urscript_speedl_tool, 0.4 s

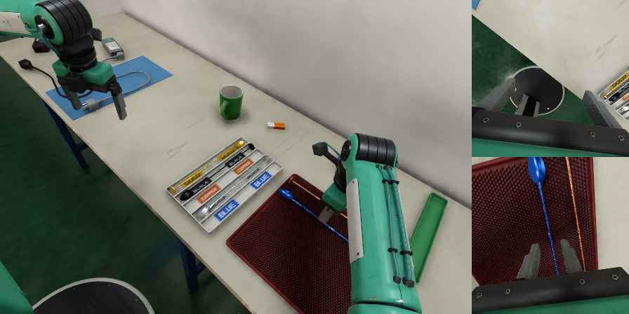R 262 548 319, -1 100 0, 70 1 71, 34. L -305 431 516, -1 100 0, 97 1 -22, 110. Camera 614, 5 75 66, 100 -7 0

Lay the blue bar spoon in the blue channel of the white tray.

speedl(in_tool([-0.006, -0.001, 0.088, 0.00, 0.00, 0.00]), a=5) # right
rq_move(176) # right
speedl(in_tool([0.000, 0.001, 0.000, 0.00, 0.00, 0.00]), a=5) # left
rq_move(0) # left
